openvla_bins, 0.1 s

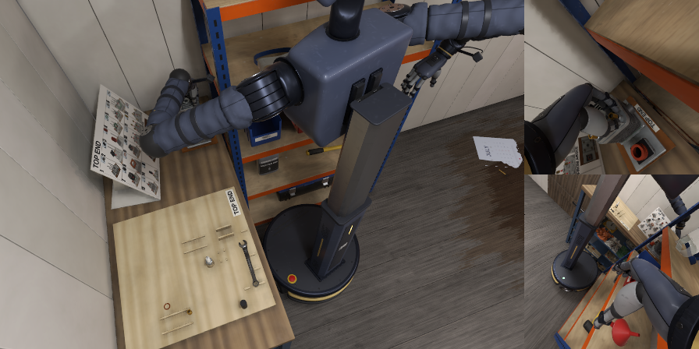R 602 -322 1259, 3 55 83, -88 41 -24, 96, tips 15 -12 123, 21 106 124, 4 106 125, -13 107 122, -28 104 102. L -274 -302 1351, 3 56 83, 15 82 -56, 10, tips 15 -34 124, 24 -59 125, 6 -59 125, -10 -41 66, -21 -39 60. Base. Camera 1135, -4 -55 -83

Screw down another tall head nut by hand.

128 128 128 128 128 128 255 128 128 128 128 128 128 128 128 128 128 128 128 128 128 128 128 128 128 129 143 151 16 128 131 128 128 130 128 128 129 128 128 128 128 128 128 128 128 128 128
